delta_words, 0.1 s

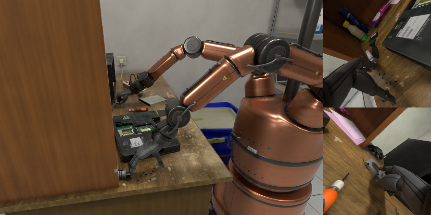R -234 474 1096, -26 97 0, -97 -26 0, 0, tips 27 66 79, 24 92 102, 5 33 54, -9 31 49. L -46 458 547, 7 100 1, 98 -8 20, 81, tips 13 10 103, 18 -89 104, 3 -89 105, -11 -90 102. Camera 483, 0 40 92, 100 0 0

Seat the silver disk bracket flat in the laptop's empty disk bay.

R right 0t500501500i500500500m500500500r500500500 L right 2 up 3 away 1m500500500
